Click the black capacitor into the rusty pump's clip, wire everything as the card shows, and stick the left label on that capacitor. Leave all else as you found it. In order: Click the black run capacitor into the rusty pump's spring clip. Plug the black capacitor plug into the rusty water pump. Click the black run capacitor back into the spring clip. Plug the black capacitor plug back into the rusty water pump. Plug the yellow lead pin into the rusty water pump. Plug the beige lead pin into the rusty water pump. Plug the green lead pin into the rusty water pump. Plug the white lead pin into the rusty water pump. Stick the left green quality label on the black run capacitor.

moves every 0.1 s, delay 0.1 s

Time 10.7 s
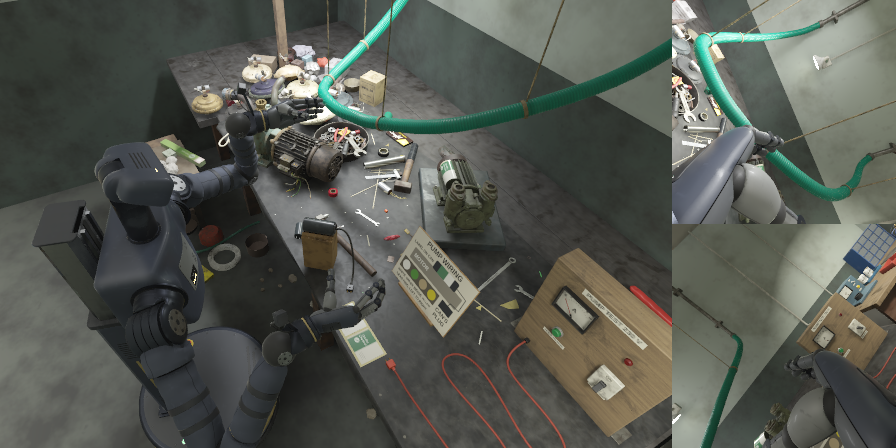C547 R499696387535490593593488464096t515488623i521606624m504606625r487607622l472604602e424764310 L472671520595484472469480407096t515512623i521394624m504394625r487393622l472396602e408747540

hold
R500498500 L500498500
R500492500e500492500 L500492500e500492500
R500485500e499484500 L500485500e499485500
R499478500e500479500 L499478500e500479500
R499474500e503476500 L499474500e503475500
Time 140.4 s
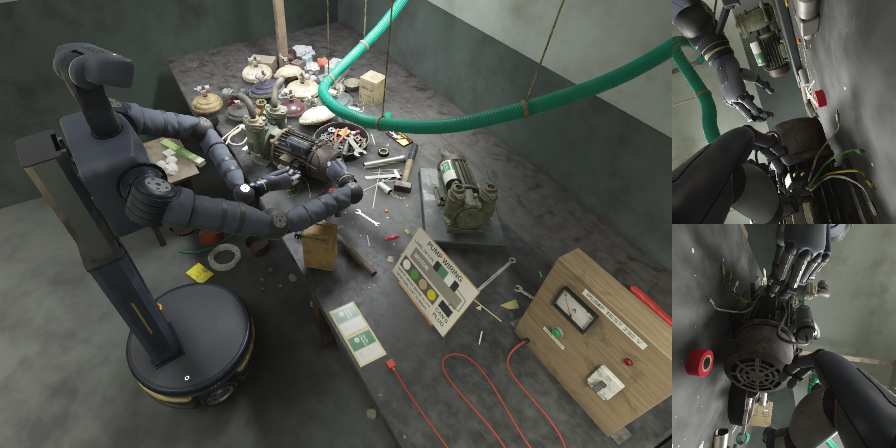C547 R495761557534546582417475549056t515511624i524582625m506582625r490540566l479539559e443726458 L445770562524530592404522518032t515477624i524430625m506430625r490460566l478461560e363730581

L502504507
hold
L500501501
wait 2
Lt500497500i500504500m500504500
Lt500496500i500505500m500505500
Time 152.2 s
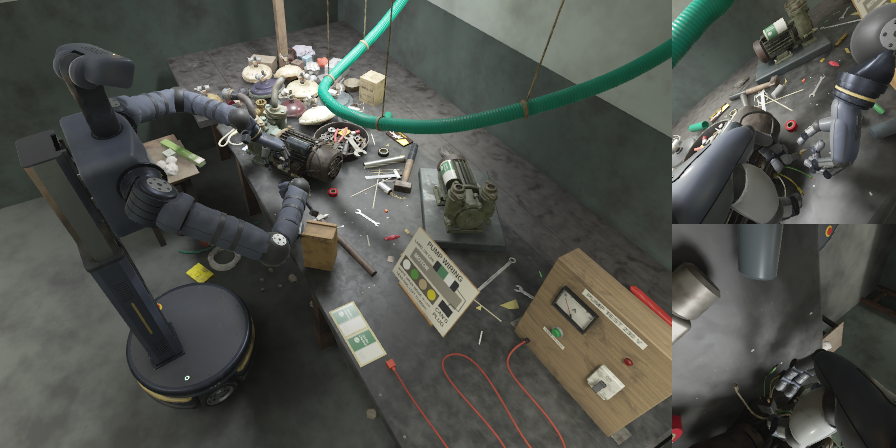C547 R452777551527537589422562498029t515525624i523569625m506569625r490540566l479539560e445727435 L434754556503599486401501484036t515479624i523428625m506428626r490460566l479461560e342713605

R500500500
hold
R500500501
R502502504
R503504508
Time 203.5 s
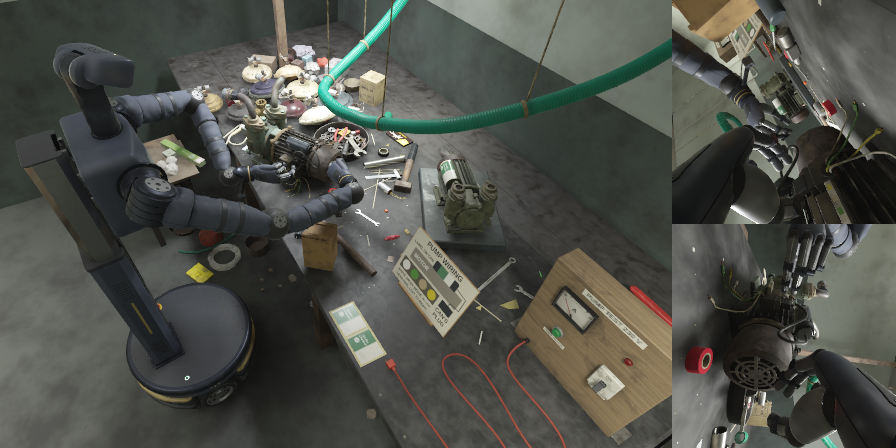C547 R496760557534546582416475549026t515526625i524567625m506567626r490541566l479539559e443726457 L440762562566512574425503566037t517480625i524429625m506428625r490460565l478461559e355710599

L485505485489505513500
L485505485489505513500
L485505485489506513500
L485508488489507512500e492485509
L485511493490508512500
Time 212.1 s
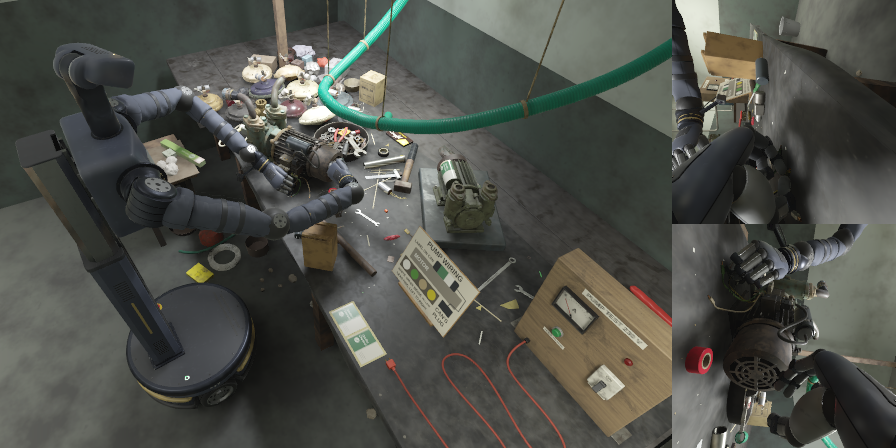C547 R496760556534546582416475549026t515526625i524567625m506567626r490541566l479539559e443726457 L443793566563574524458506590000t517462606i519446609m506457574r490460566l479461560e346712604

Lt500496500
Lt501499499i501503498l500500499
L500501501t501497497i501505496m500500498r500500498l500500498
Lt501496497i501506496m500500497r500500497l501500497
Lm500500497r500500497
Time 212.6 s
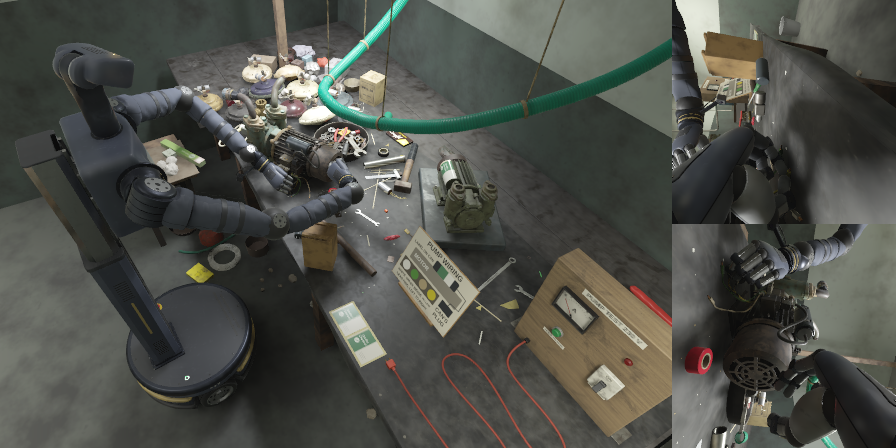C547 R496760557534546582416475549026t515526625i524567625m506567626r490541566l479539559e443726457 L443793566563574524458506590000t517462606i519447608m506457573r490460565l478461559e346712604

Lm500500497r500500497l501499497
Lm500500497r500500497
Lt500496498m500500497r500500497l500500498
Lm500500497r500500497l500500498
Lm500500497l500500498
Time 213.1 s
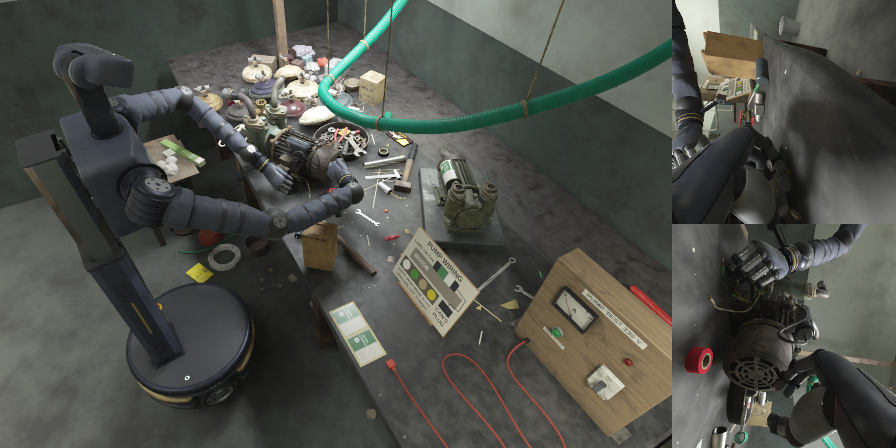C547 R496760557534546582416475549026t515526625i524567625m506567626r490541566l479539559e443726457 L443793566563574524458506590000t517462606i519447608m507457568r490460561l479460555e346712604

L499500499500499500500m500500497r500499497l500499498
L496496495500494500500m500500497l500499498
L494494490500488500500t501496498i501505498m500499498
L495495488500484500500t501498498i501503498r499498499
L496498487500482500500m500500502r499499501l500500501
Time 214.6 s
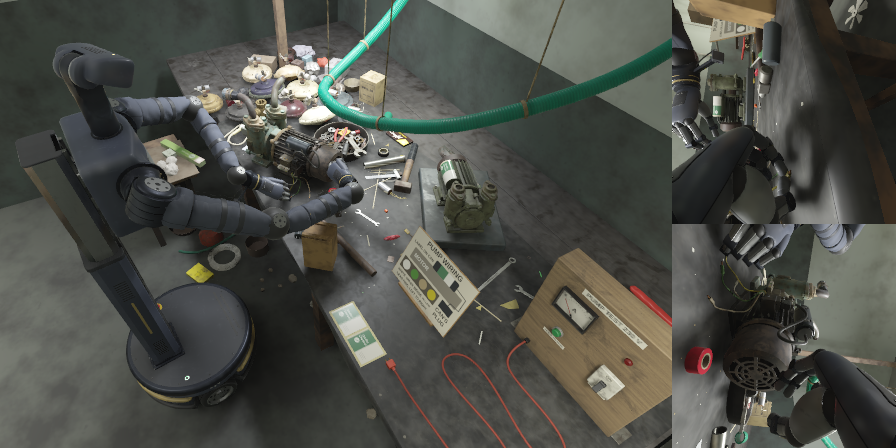C547 R496760557534546582416476549026t515526625i524567625m506567626r490541566l479539559e443726457 L438793556541574554416507554000t517463606i519447608m507456567r490459560l478459554e354718597

L499502499i501504498m500500499r500499499
Ll500500499
L499503499i500503498
Lt501497499
L499502499498501501500l501500501
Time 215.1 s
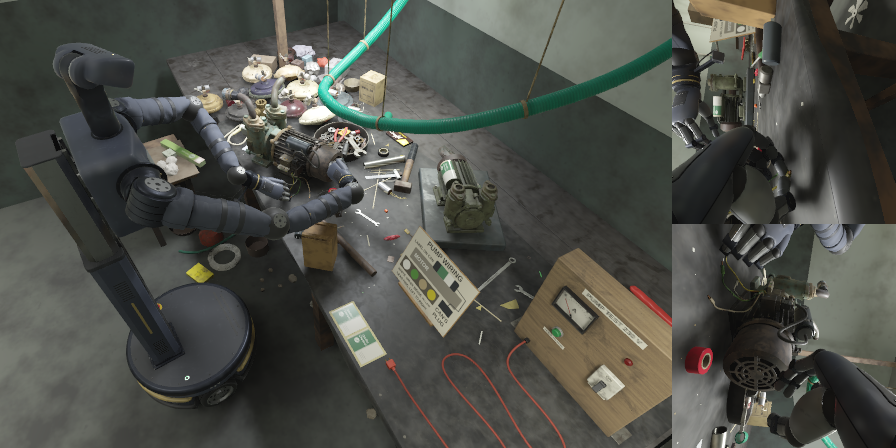C547 R496760557534546582416475549026t515526625i524567625m506567626r490541566l479539559e443726457 L438793556541574554416507554000t517463606i519447608m507456566r490458559l478459553e354718597

L500502499493501505500i500503499m500500501r500501501
L500502499489501508500
L500502500487501509500i500502499l500501501
L499503500486502509500m500500501
L499503500486502509500r499500501
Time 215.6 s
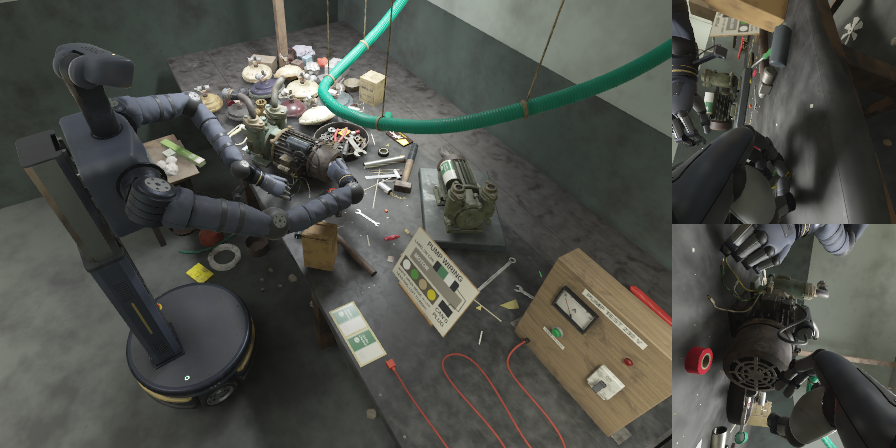C547 R496760557534546582416475549026t515526625i524567625m506567626r490541566l479539559e443726457 L438794556532586540416506554000t517463606i519447608m507456567r490459560l479460554e354712600

L499503500486501509500
L499502499486501509500m500500501
L499502499486502509500
L500503500486502509500
L499503499486501509500
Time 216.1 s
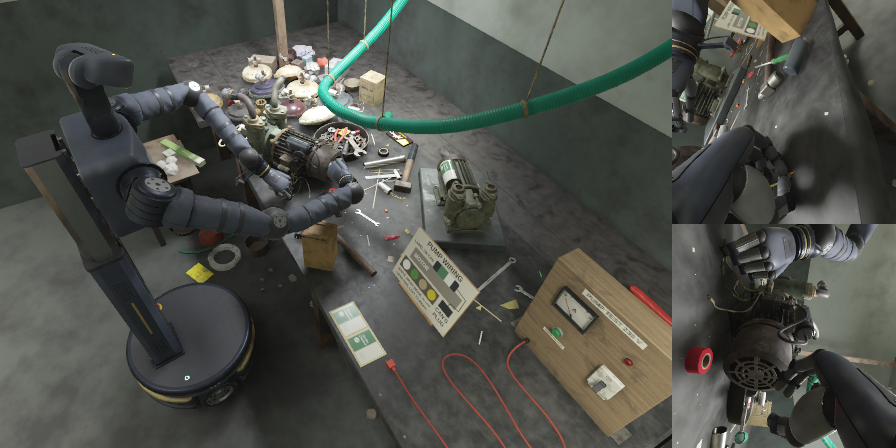C547 R496760557535546582416476549026t515526625i524567625m506567626r490541566l479539559e443726457 L438794555518597516416507554000t517463607i519446608m507456568r490459561l478460555e359700600

L499503499486501509500
L500503500486501509500
L501501501486501508500
L500502500488501507500
L499502500493501505500
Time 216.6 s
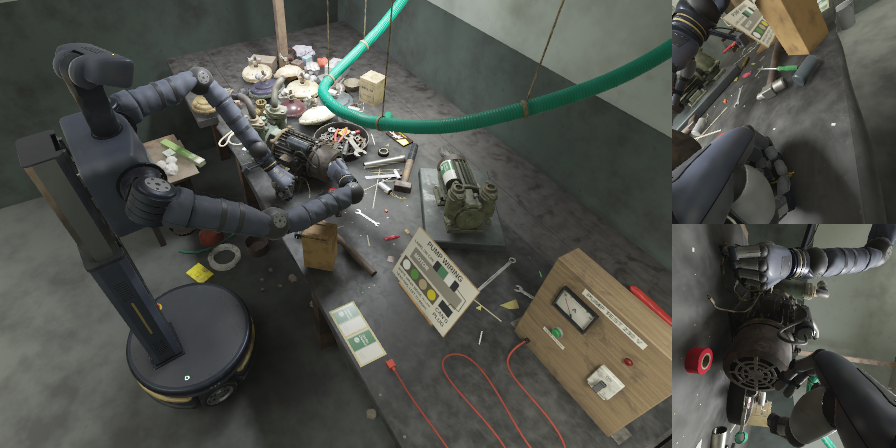C547 R496760556534546582416475549026t515526625i524567625m506567626r490541566l479539559e443726457 L438795554503599490416507554000t517462606i519447608m507456568r490459561l478460555e372687590

hold
hold
hold
Lt501498499i500504499l501500501
Lt501495498i501506498l501500500
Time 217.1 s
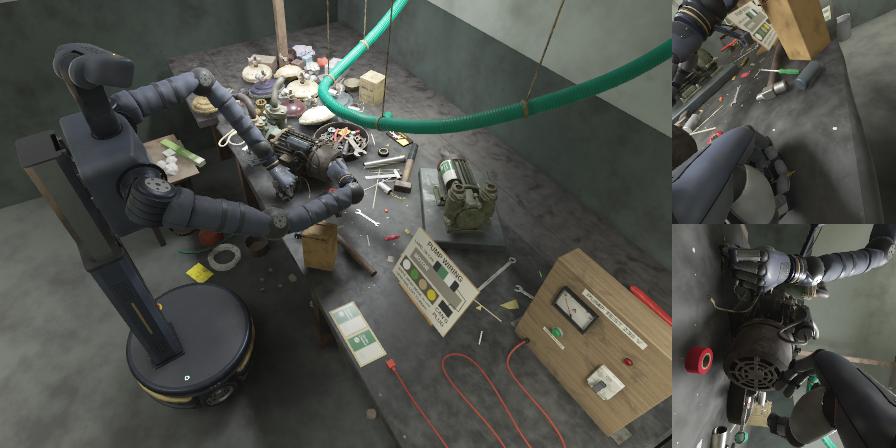C547 R496760556534546582416475549026t515526625i524567625m506567626r490541566l479539559e443726457 L437795554499599486416507554000t517461606i519446608m507456568r490459561l478460555e372687589

Lt502493497i502508496m500500498r500499498l500499498
L499503500t502493496m500500497
Lr500499497l500499498
Lm500500497r500499497l500499498
hold
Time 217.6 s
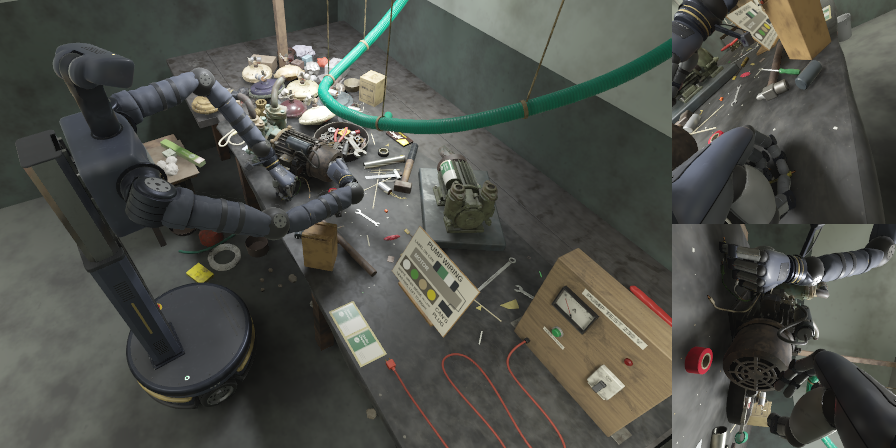C547 R496760557534546582416475549026t515526625i524567625m506567626r490541566l479539559e443726457 L438795554500599486416507554000t518461605i521447608m507456566r490458558l478459553e372687589

hold
L497492500503500499500t502491496i500509495m500499499e493495508
L495484501507500496500t502489494i500511493e487486512
L496482502511501493500t502488493i501512492l500500499e486489514
L495486501514501493500t502489494i502510493m500500499r500499499
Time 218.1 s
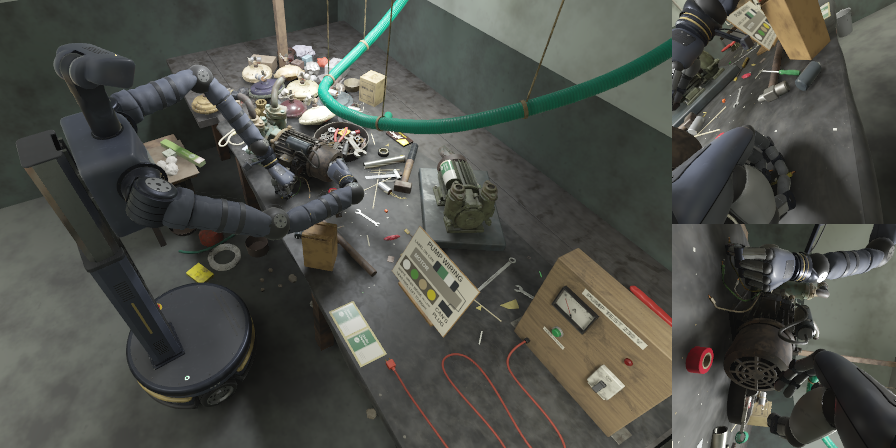C547 R496760557534546582416475549026t515526625i524567625m506567626r490541566l479539559e443726457 L436791555503600494416506554000t518461606i519447608m507455563r490457557l478458552e368683594

L495488501515501492500t502491495i502509494
L496488501516502491500t501495498i500506497
L495489501516501492500
L495490501516501492500t501494497
L496490501516501491500e491510508
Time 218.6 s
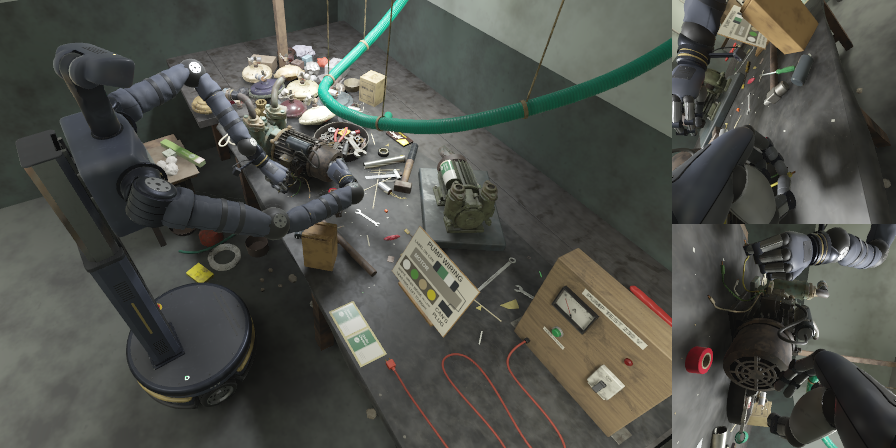C547 R496760557534546582416475549026t515526625i524567625m506567626r490541566l479539559e443726457 L434784556519596523418502557000t518462606i519447609m507455562r490456556l478458551e362683599

L496490501515501491500e489515508
L497489504515501491500e489517507
L499489506515501490500e490517506
L500489506515501489500
L501489506514502489500i501506496
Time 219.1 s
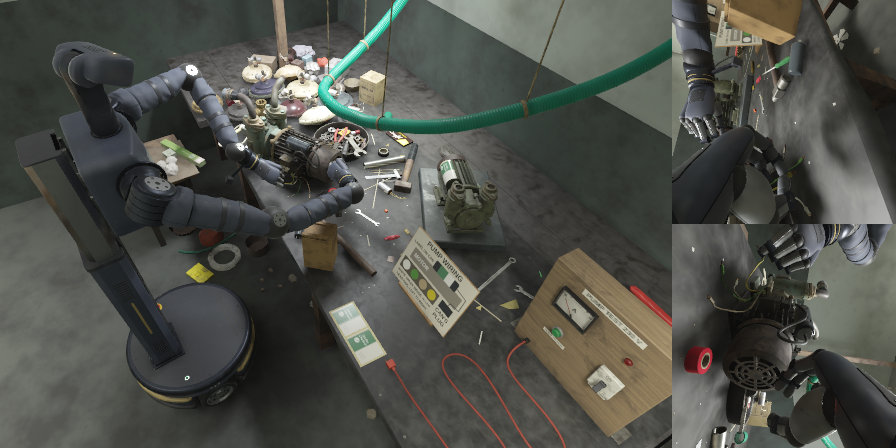C547 R496760557534546582416475549026t515526625i524567625m506567626r490541566l479539559e443726457 L434778559535580548419500559000t518462606i519447609m507455562r490456556l478458551e357691602

L502488506514502489500
L501489506514501489500e496513501
L501489507514501489500e494515502
L501489507514501489500e495514501
L501491506513501490500
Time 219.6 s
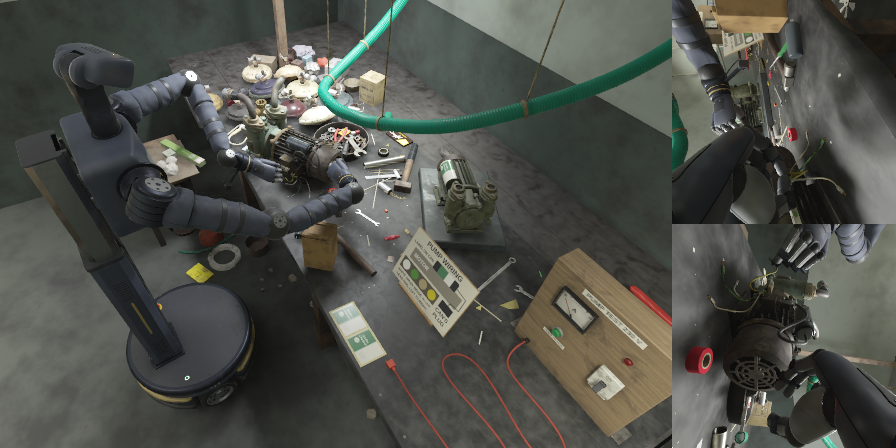C547 R496760557534546582416475549026t515526625i524567625m506567626r490541566l479539559e443726457 L435770564551556565421500562000t518462606i519447609m507455562r490456556l478458551e354698603

L502493506511501492500e496512500
L503496506509502493500e494512501
L503498507507502494500e494511501
L504500508507502494500
L505501508507502494500t501492496i501508495l501500500
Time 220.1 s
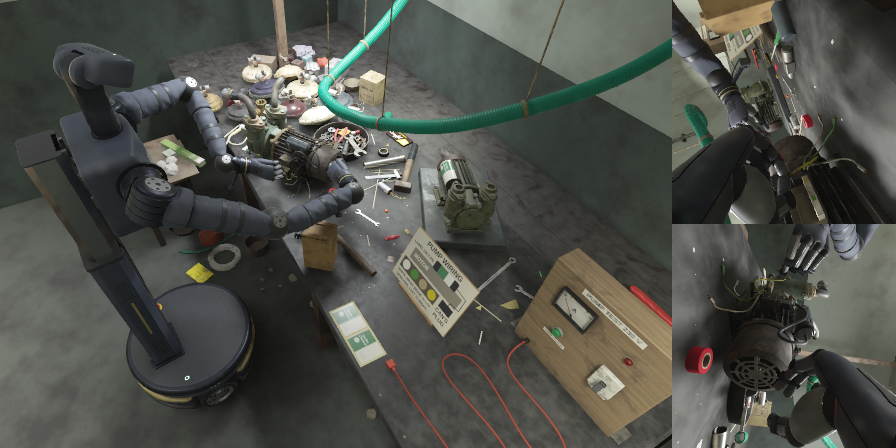C547 R496760557534546582416475549026t515526625i524567625m506567626r490541566l479539559e443726457 L437767567560536572423500564000t518462606i519447609m507455562r490456556l478458551e352703603

L506501507506502494500t502491495i502509494
L506502507506502495500t501490494i502510493e496511499
L506502508507502495500t502489493i503511492e493513500
L506501509506502494500t502487493i503512492e493512500
L505501508506502495500i502512492
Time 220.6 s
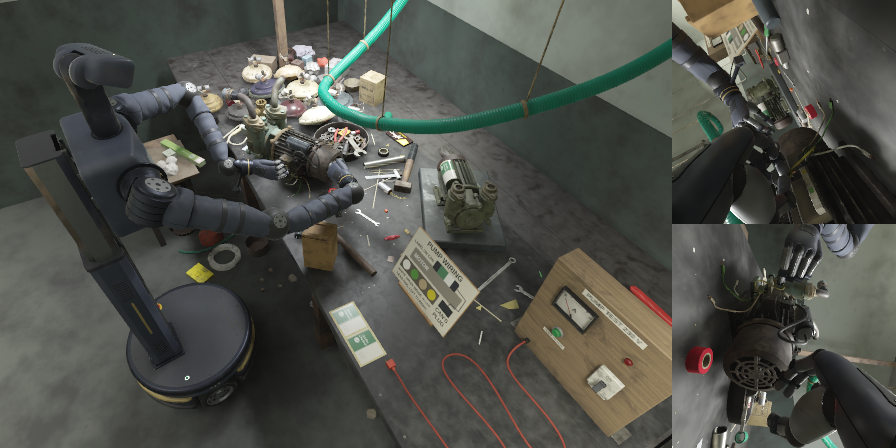C547 R496760557534546582416475549026t515526625i524567625m506567626r490541566l479539559e443726457 L440767572565520573426500567000t518462606i519447608m507455562r490456556l478458551e349709603

L504502506505501496500
L503501503503501497500t502491495i502509494
L501500501t501495497i501506496
hold
hold
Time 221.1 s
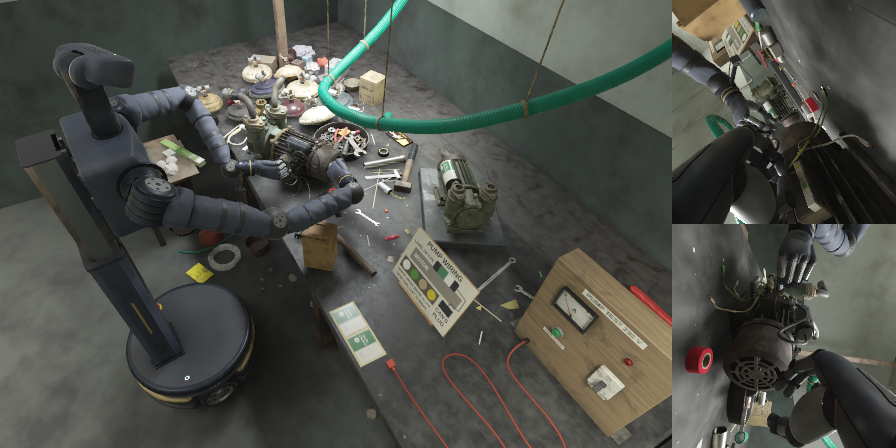C547 R496760557534546582416475549026t515526625i524567625m506567626r490541566l479539559e443726457 L442767574568512573427500568000t518462606i519447609m507455562r490456556l478458551e349710603

Lt501494497
hold
L501501500
L501501501
hold
hold
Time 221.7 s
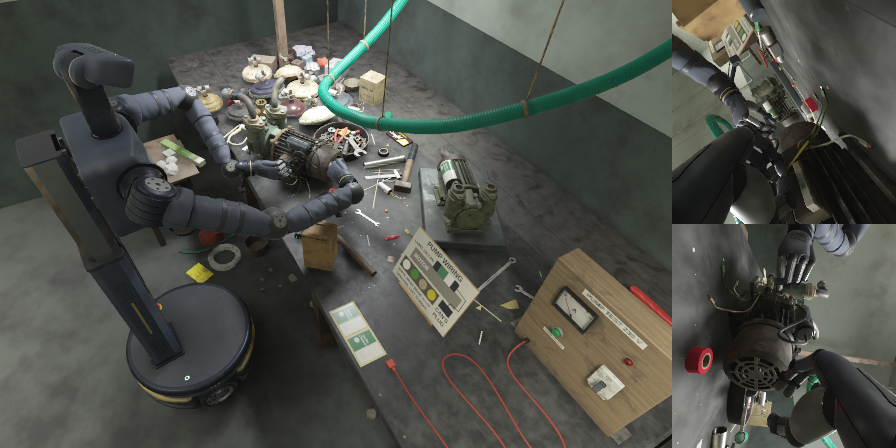C547 R496760557534546582416475549026t515526625i524567625m506567626r490541566l479539559e443726457 L442767574568512573427500568000t518462606i519447608m507455562r490456556l478458551e349710603

hold
L500501500
L500502500
L500503500
L500503500
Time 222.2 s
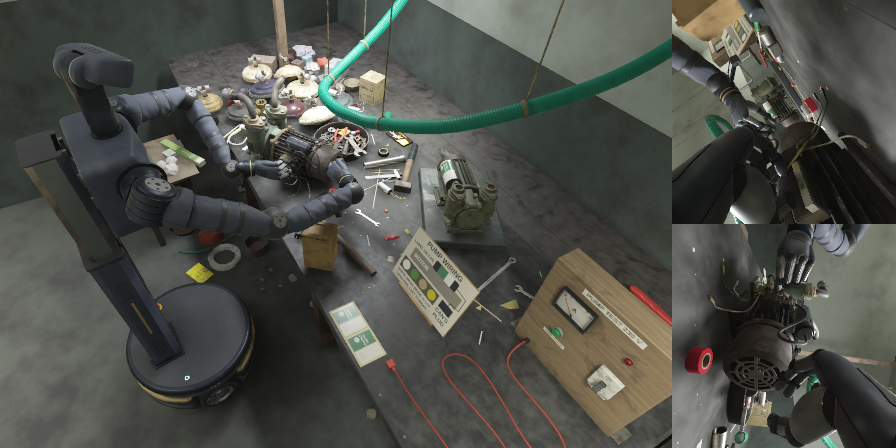C547 R496760557534546582416475549026t515526625i524567625m506567626r490541566l479539559e443726457 L442768574568512573427500568000t517462606i519447608m507455562r490456556l478458551e349711602

Lt501493497i502507496
Lt501492496i502508495
Lt502490495i502510494
Lt502489494i500511493
Lt502488493i500512492
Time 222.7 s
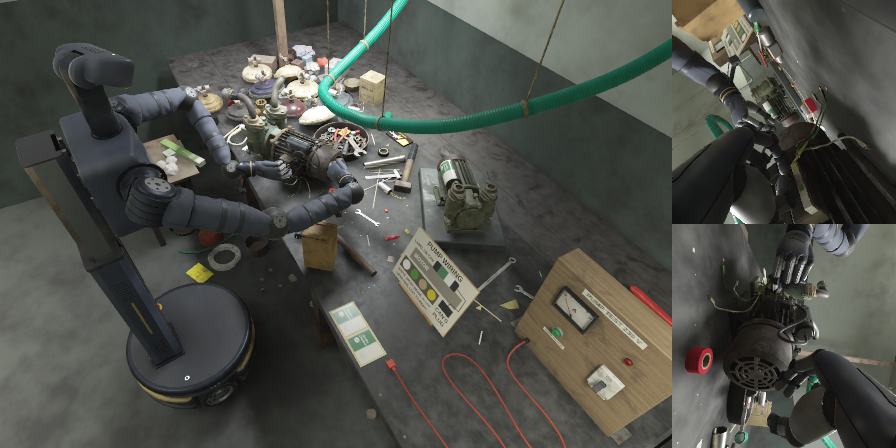C547 R496760557534546582416475549026t515526625i524567625m506567626r490541566l479539559e443726457 L442768574568512573427500568000t517462607i520448609m507455562r490456556l478458551e349711602

L499501501t503490494i502510493
Lt502493497i501507496
Lt502493496i502508495
L500502501t502490494i502510493
L500503500t503488493i502512492
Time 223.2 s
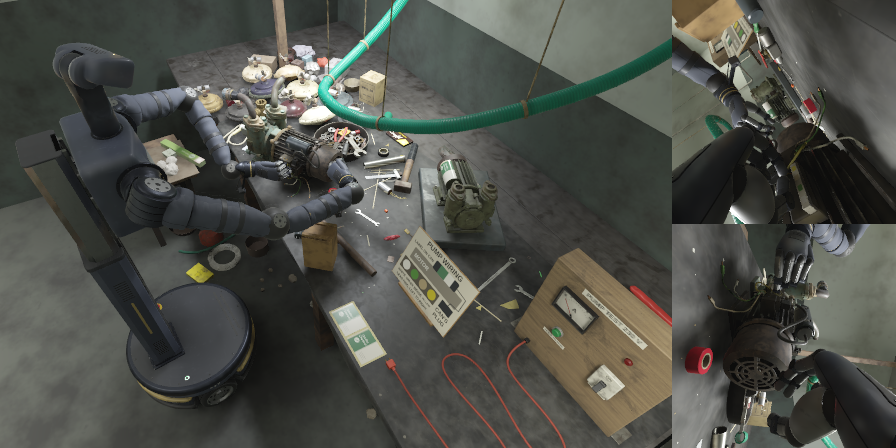C547 R496760556534546582416475549026t515526625i524567625m506567626r490541566l479539559e443726457 L442768574568512573427500568000t517461607i521448609m507455562r490456556l478458551e349711602

L498504500t502487492i500513491
L498504500t503485491i502514490
L499504501t504484490i503516489
L499504501
L499505501t504484490i504516488
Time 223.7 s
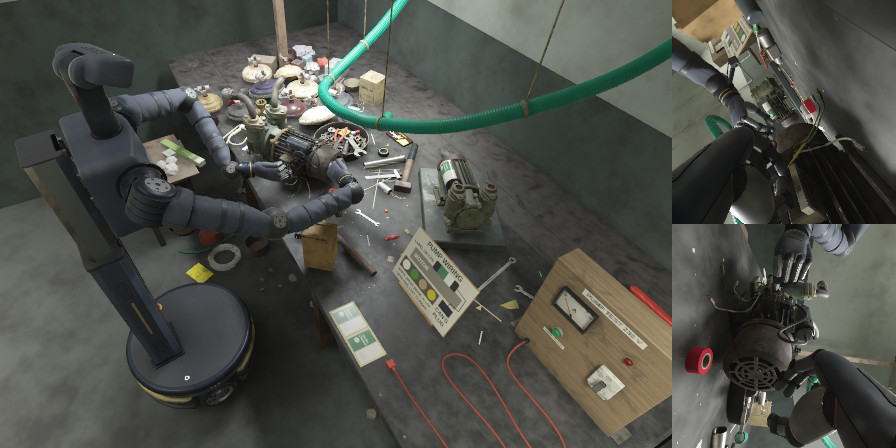C547 R496760556534546582416475549026t515526625i524567625m506567626r490541566l479539559e443726457 L442769574568512573427500568000t516461607i519447609m507455562r490456556l478458551e349712602

hold
L499506500
L500506500
hold
hold
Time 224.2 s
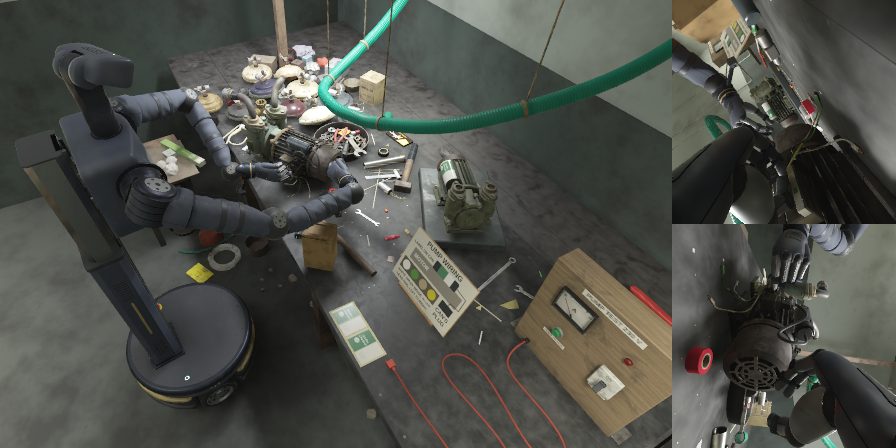C547 R496760556535546582416475549026t515526625i524567625m506567626r490541566l479539559e443726457 L442770574568511573427500568000t515461607i519447609m507455562r490456556l478458551e349712602

hold
hold
hold
L499503500t504485491i503515489m500500501r500501500l500500501
L499502500t503492495i502507494m500500502r500501502l501502502
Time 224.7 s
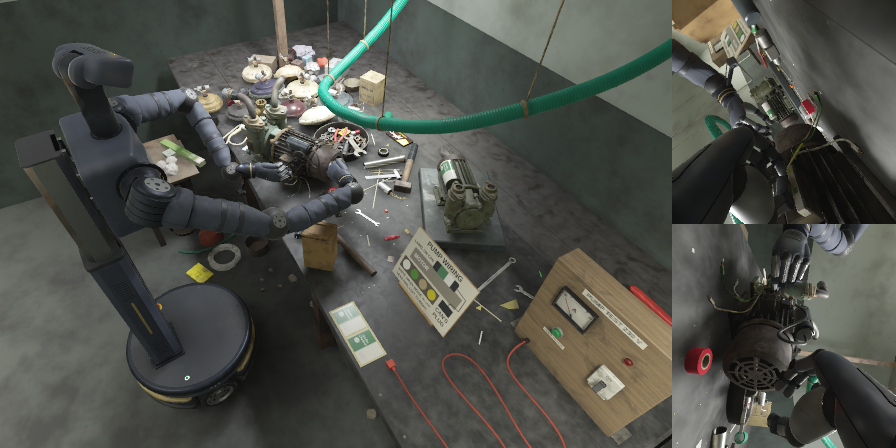C547 R496760556534546582416475549026t515526625i524567625m506567626r490541566l479539559e443726457 L442770574568512573427500568000t515461607i519447609m507455563r490457556l478458551e349712602

L499501500t502502499i500497498m499501506r500501505l501502504
L499500500t502506500i499492499m499502509r500502506l501502507
L499499500t501507501i498491500m500501508r500501504
L498498497500500500500t500505501i498493500m500500503
L490498487499499501500i499498500m500500502r500500502l500500502e501499500
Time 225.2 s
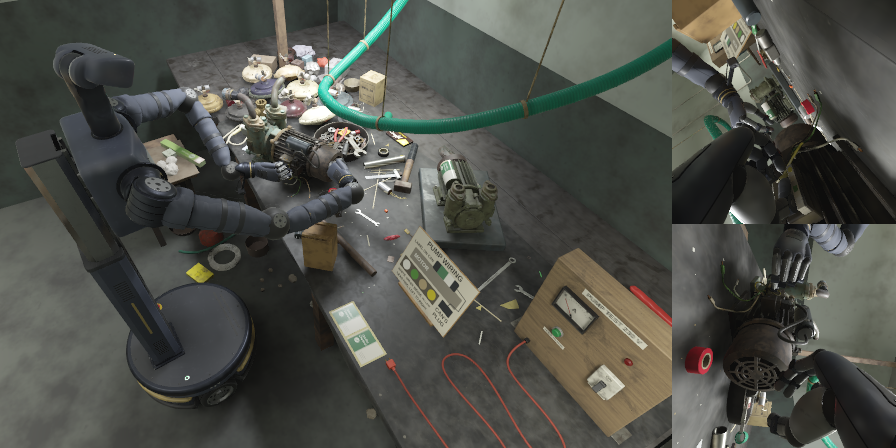C547 R496760557534546582416475549026t515526625i524567625m506567626r490541566l479539559e443726457 L441769574568512573427500568004t517467607i518438608m506457572r490459562l479461558e349712602

L479500476497499502500t500500499m500500502e500503499
L474502469493498506500t500499500i500501500r500500502e499506498
L475505468489495510500i500501500m500499501r500500502e502507496
L486507472488493510500e508508492
L500509478487492509500r500501501e513508489
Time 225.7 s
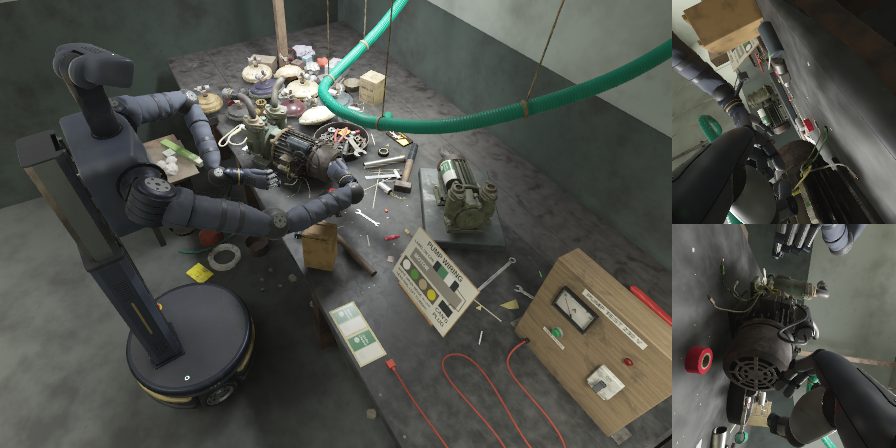C547 R496760557535546582416476549026t515526625i524567625m506567626r490541566l479539559e443726457 L430772559560531574422500563004t517466607i518439608m506457574r490459565l479461559e350715600

L510510482487491509500r500501501
L515511484487491509500
L517511485487491508500
L517511486487491508500
L519511487487490507500
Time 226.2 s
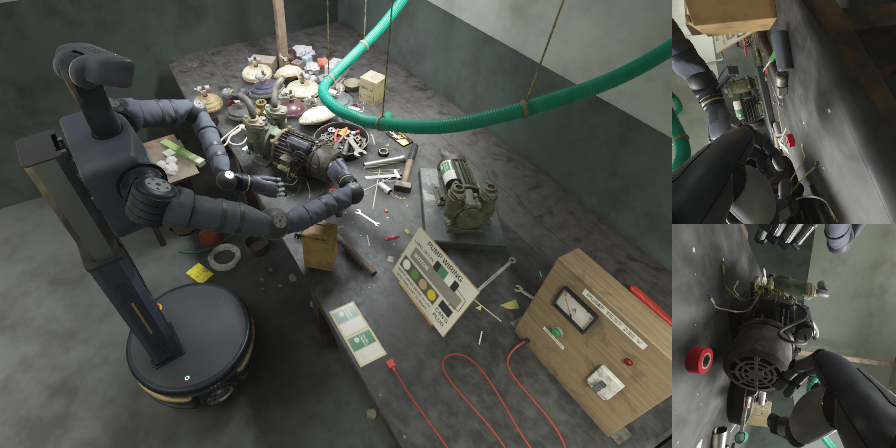C547 R496760557535546582416475549026t515526625i524567625m506567626r490541566l479539559e443726457 L437779550539558571412500548004t517466607i518439608m506456574r490460566l479461559e359720592

L522510489487489506500e517506482
L527510493488487503500e517507479
L532510498489486500500e517509476
L534510499490485500500
L533510501490486500500
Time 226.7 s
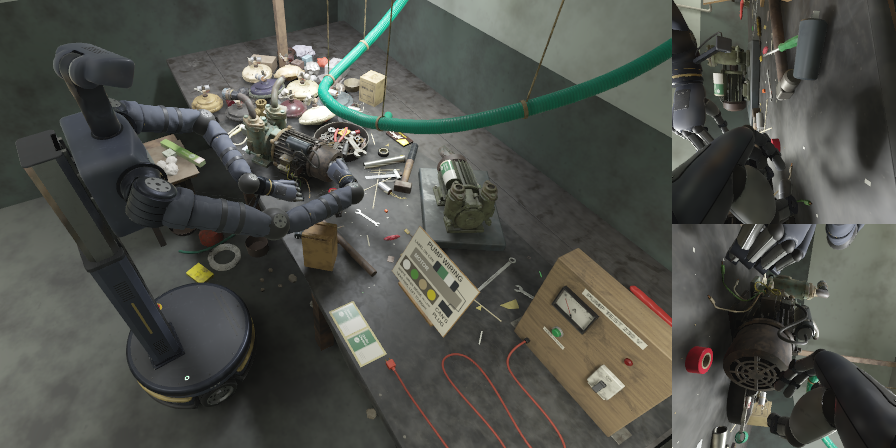C547 R496760557534546582416475549026t515526625i524567625m506567626r490541566l479539559e443726457 L452786547518575564403504524004t517466607i518439608m506456574r490460566l479461559e369724579

L529511506492488499500
L524511512494490499500
L514509516496494499500
L506507518
L501504513
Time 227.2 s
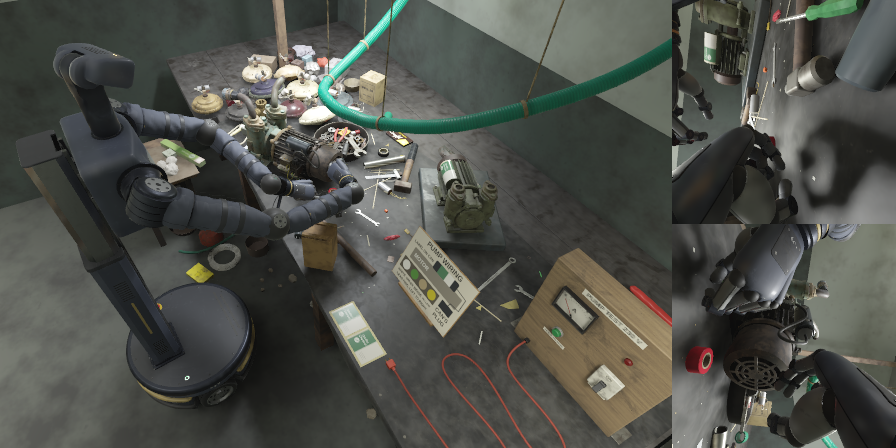C547 R496760557534546582416475549026t515526625i524567625m506567626r490541566l479539559e443726457 L462792553509581558400506508004t517466607i518439608m506456574r490460566l479461559e372727572

hold
hold
hold
L501501508
L502503515
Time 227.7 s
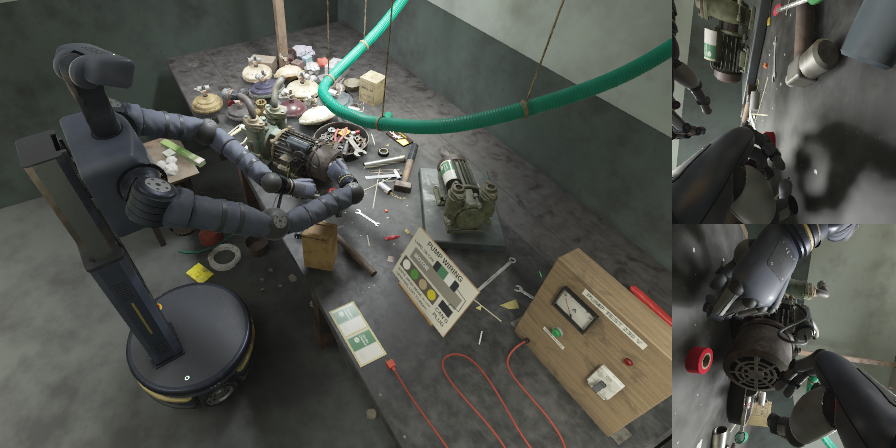C547 R496760556534546582416475549026t515526625i524567625m506567626r490541566l479539559e443726457 L462792555510581558401506508004t517466607i518439608m506456574r490460566l479461559e371727574

L501505515e499497505
L501505510
L501503505501501500500
Lt500501500
L499501502500500500500
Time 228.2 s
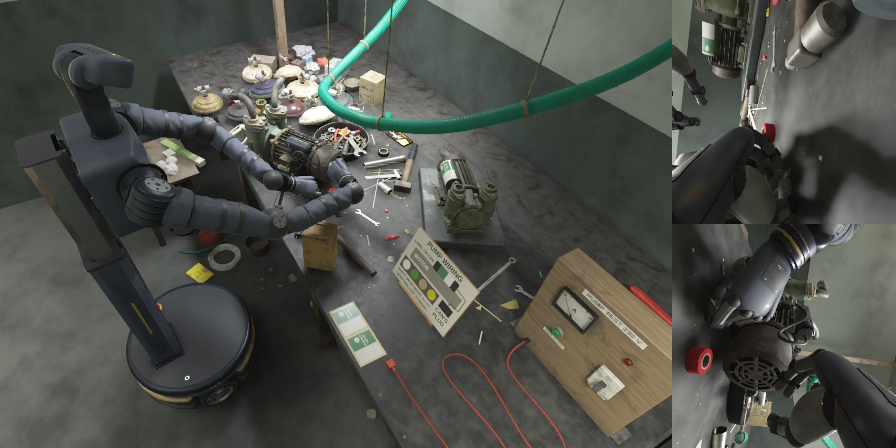C547 R496760556534546582416475549026t515526625i524567625m506567626r490541566l479539559e443726457 L463794559510580559401506509003t517466606i518439608m506456574r490460566l479461559e371726575

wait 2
L500501500t501502501
Li500501500
Lt501502502
L500502500
hold
Lt501502502
hold
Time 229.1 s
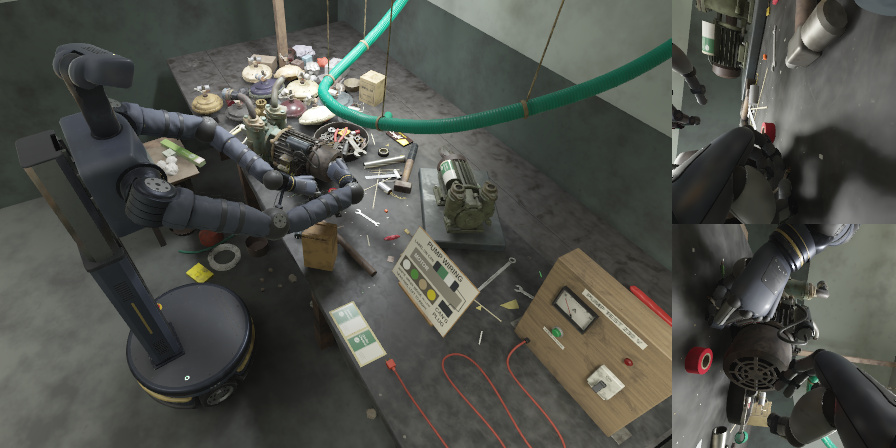C547 R496760557534546582416475549026t515526625i524567625m506567626r490541566l479539559e443726457 L463794560510581558401506509003t517466606i518439608m506456574r490460566l479461559e370726575

hold
Lt501497501i501505500
hold
L500501500t500496501i500505500
Lt500497500i500505500
Li500505500
Lt501498500i501505500
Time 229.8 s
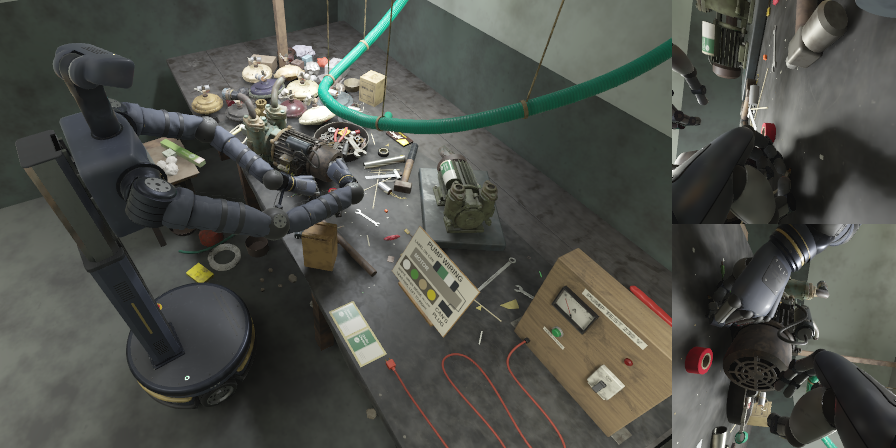C547 R496760557534546582416475549026t515526625i524567625m506567626r490541566l479539559e443726457 L463793560510581558401506509000t517462607i519445608m506456574r490460566l479461559e371726575

Lt501498500
L498502501t500499500
L498502501t500499498i500503498r500500499
Lt501497497i501505497m500500497r500500497l500500498
Lt501496497i501505497l501500497
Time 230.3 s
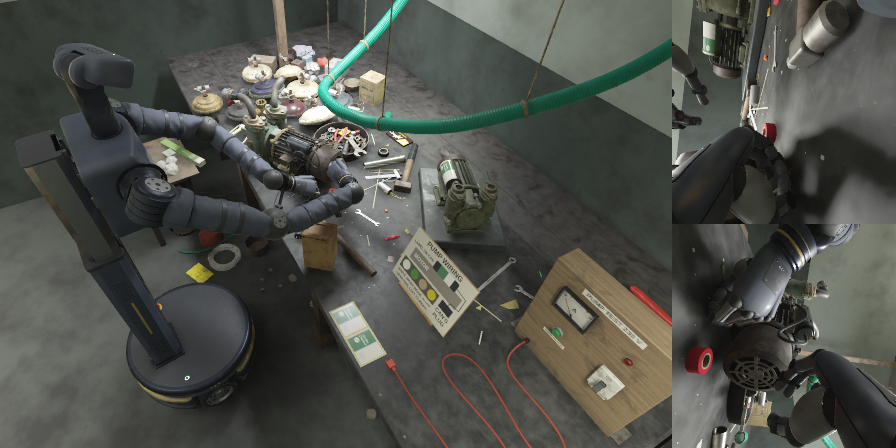C547 R496760557534546582416475549026t515526625i524567625m506567626r490541566l479539559e443726457 L463793560510581558401506509000t517462606i519447608m506456573r490460565l479461559e370726575

L499501500t501495498i501505497m500500497r500500497
Lm500500497r500500497l501499497
Lm500500497r500500497
Lm500500497r500500497l500500498
Lm500500497r500500497l500500498
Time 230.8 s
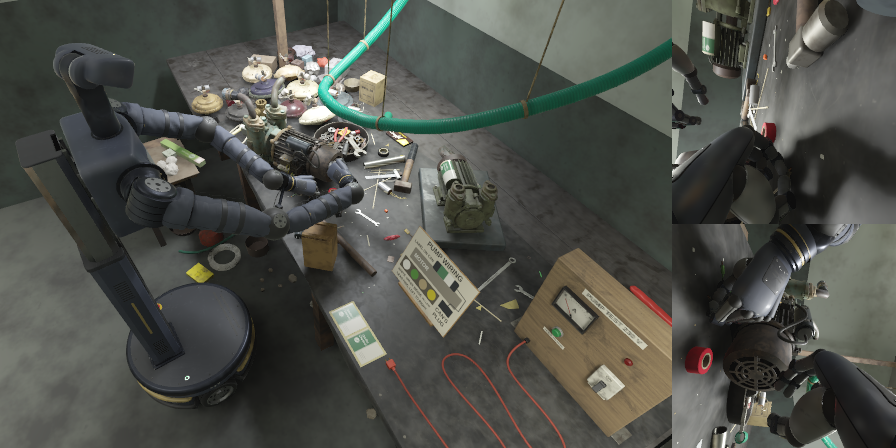C547 R496760557534546582416475549026t515526625i524567625m506567626r490541566l479539559e443726457 L463793560510581558401506509000t518462606i519447608m506456568r490460560l479460555e370726575

hold
L495499497500502500500m500500497r500499498l500499498
L488496491500506500500
L482495488500510500500t500496498i501505498m500499497r500499498
L477497488500513499500t500497498i501503498m500499499r499498499l500499500
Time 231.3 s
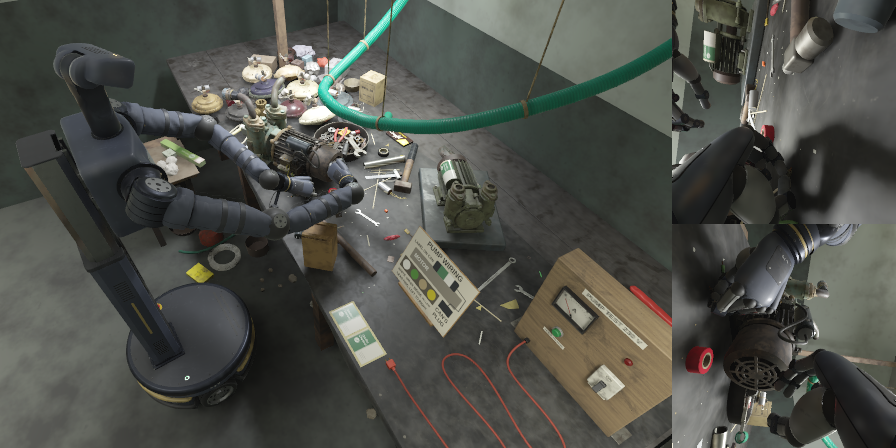C547 R496760557534546582416475549026t515526625i524567625m506567626r490541566l479539559e443726457 L458792556515581557402506517000t518462607i519447608m507456564r490459557l479459552e367726580

L475500489500514500500m500500502r499499501l500500501
L477501490500513500500i500503498r500500502l500500502e484495519
L483502492499510500500m500501503
L489506494499507500500
L494507496
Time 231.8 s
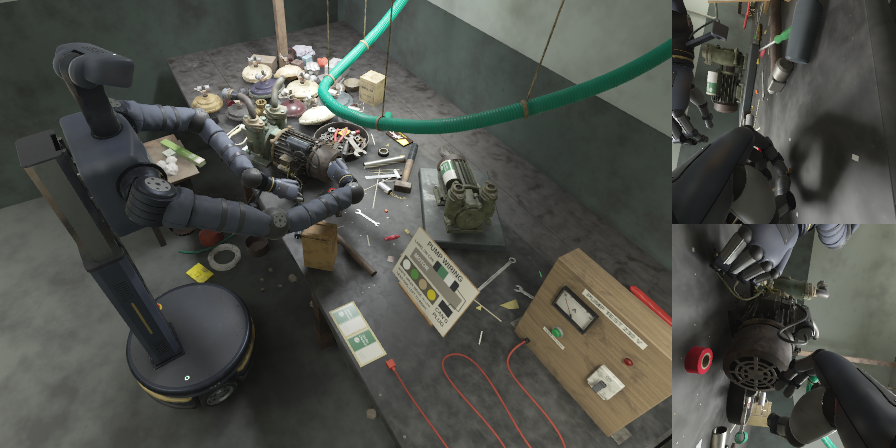C547 R496760557534546582416475549026t515526625i524567625m506567626r490541566l479539559e443726457 L448793551528581552408507538000t517462606i519447608m507456567r490459559l478459554e359725588

L497504499t501498499m500500501r500500501l501501501
L498503499500500501500
Lt501498499i501505498
Lt501497499m500499499r500499499l500499499
hold
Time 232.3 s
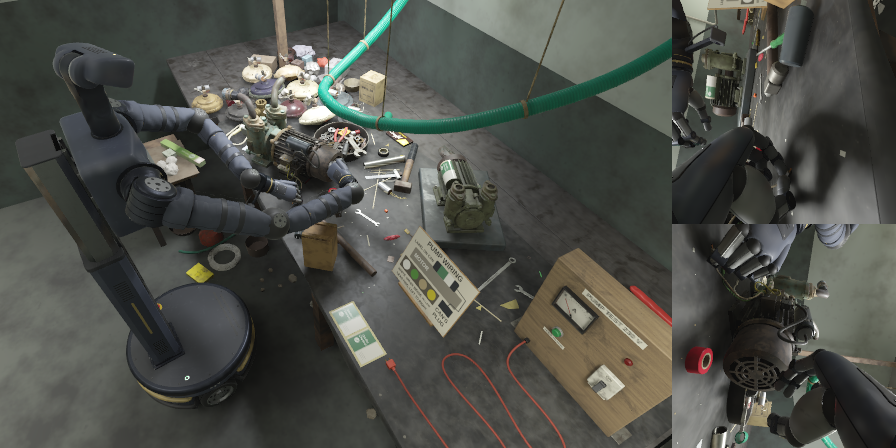C547 R496760557534546582416475549026t515526625i524567625m506567626r490541566l479539559e443726457 L448793551528581552408507538000t517462606i519446609m507456567r490459560l479460554e359725588

hold
hold
Lt501498499
L498503500497500502500
L499503500491501504500i501504498m500500501r500501501l500501501
L499502500487501506500
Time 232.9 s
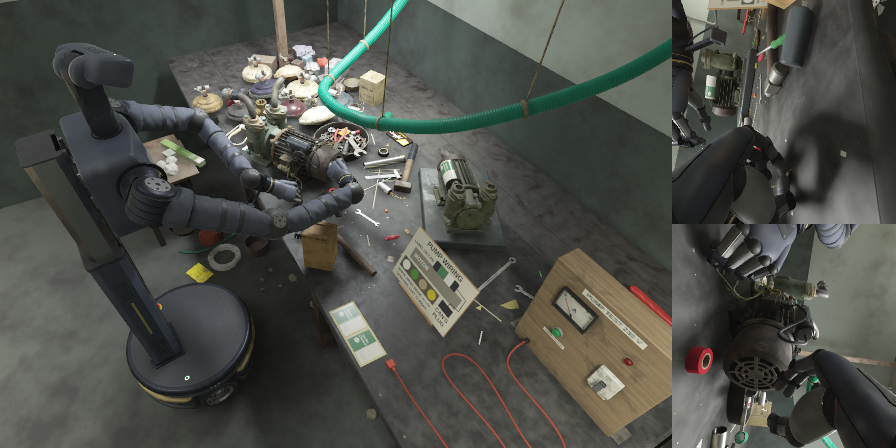C547 R496760557534546582416475549026t515526625i524567625m506567626r490541566l479539559e443726457 L448793551527583549408507539000t517462606i519446609m507456566r490458559l479459554e358724590

L499502500485501507500t500498499m500501502
L499503501484501507500
L499503501484501507500r499500501
L499503500485501507500l501500501
L499503500485501506500r500500501
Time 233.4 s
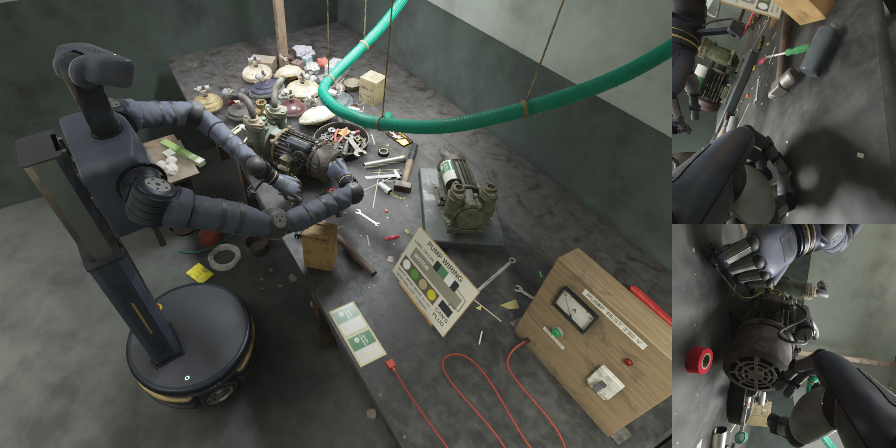C547 R496760557534546582416475549026t515526625i524567625m506567626r490541566l479539559e443726457 L448794550517596523408507539000t517462606i519446609m507457568r490459560l478460555e358719594

L499503501484501507500i500503498
L499503500484501507500
L499503500485501507500
L499504500485501507500
L500504500488500505500
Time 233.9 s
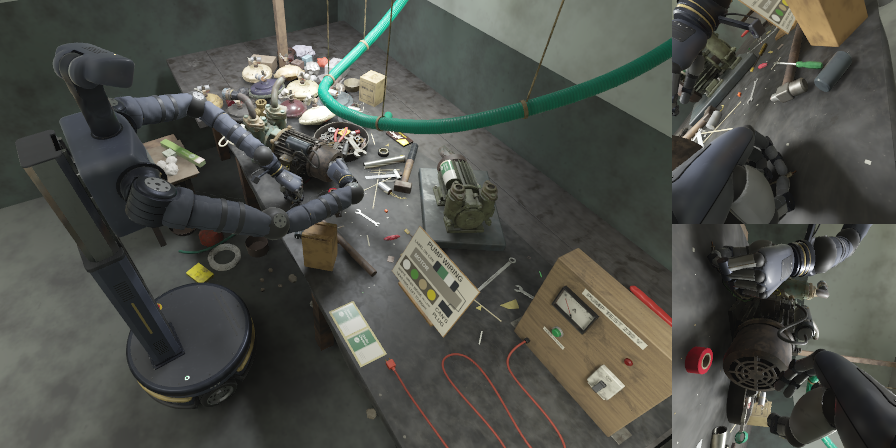C547 R496760557535546582416475549026t515526625i524567625m506567626r490541566l479539559e443726457 L447794550505600495408507539000t516462606i519446608m507457568r490459561l479460555e361710595

L500504499493500503500
hold
hold
hold
Lt502496499i501505498m500500501
hold
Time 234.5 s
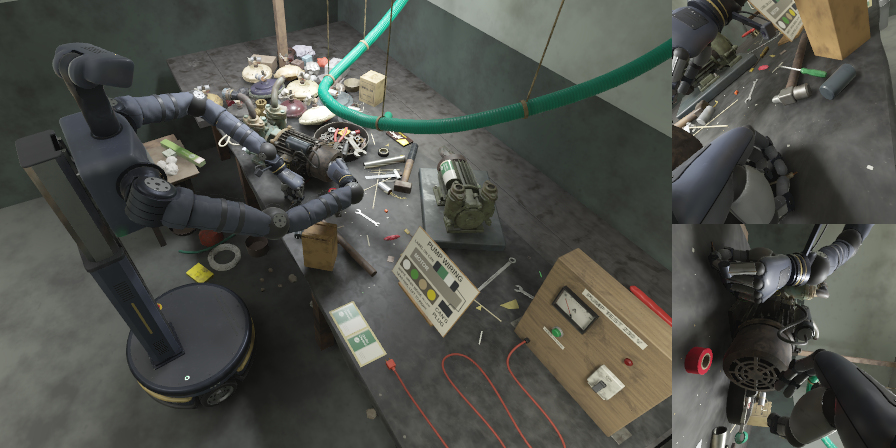C547 R496760557534546582416476549026t515526625i524567625m506567626r490541566l479539559e443726457 L447794549502599486408507539000t516462606i519446608m507456568r490459561l479460555e361711595

Lm500499500
hold
Li501505498m500500499
hold
Lr500500499
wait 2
L499502498i500504498
L499501498t501499500i500500499m500500503r500500502l500500501
Lt501503500i499495499m500500505r500502503l500501503
Lt501504501i499493500m499500505r500502504
L498501498t501504501r500501503l500501503
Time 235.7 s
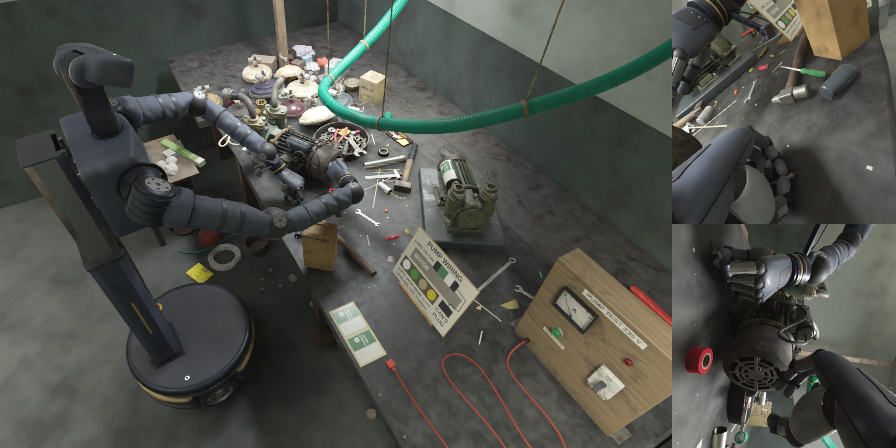C547 R496760557534546582416475549026t515526625i524567625m506567626r490541566l479539559e443726457 L447794549501599486408507539000t517463606i519444607m507457572r490460563l479461557e361711595

L497501498m500500502
L498502499t500501500i500499500m500500501
L499503500r500499501
Lt500502501
hold
